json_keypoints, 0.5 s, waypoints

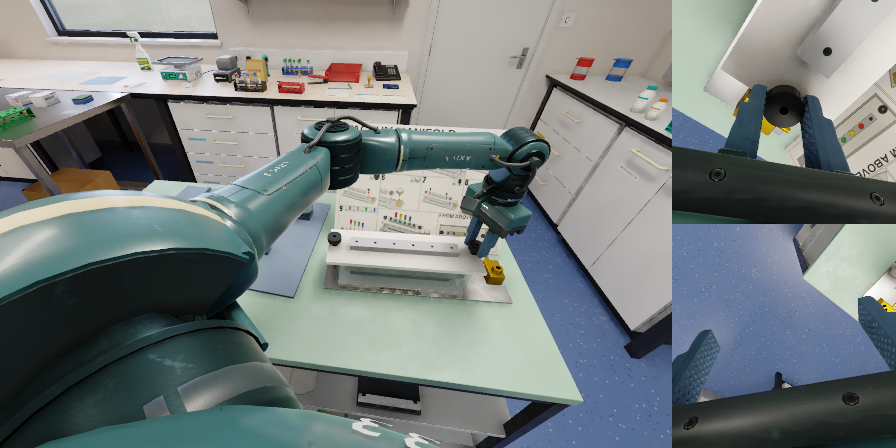R 397 -126 442, 0 0 -100, 0 100 0, 110. L 579 167 110, 0 0 -100, 41 91 0, 28. Base. Head 47 40. Camera 87 62 513, 52 56 -64, 74 -68 0
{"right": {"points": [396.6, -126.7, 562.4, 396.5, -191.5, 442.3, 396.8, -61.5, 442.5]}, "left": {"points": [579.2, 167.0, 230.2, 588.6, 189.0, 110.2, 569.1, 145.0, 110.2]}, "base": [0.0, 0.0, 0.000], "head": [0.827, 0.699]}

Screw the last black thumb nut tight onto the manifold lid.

{"right": {"points": [396.9, -126.7, 562.4, 396.7, -191.5, 442.3, 397.0, -61.5, 442.5]}, "left": {"points": [579.3, 167.5, 228.9, 585.0, 198.6, 108.9, 573.1, 136.3, 109.0]}, "base": [-0.1, 0.0, 0.000], "head": [0.825, 0.699]}
